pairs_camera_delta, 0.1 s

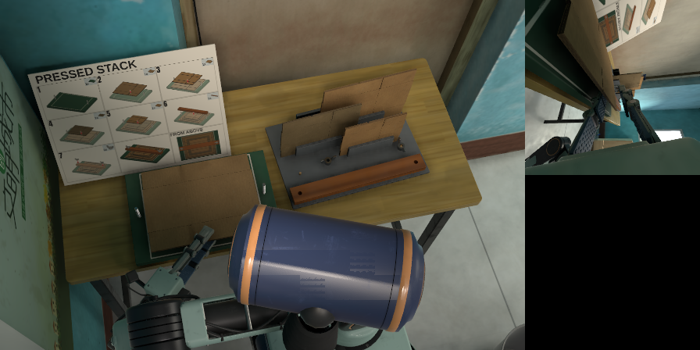R -130 148 1441, 52 -70 50, -4 -60 -80, 30. Camera 2163, 0 -45 -89

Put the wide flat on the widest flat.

position x=+0 y=+0 z=+0 rotation rx=-3.1 ry=+0.4 rz=-0.2
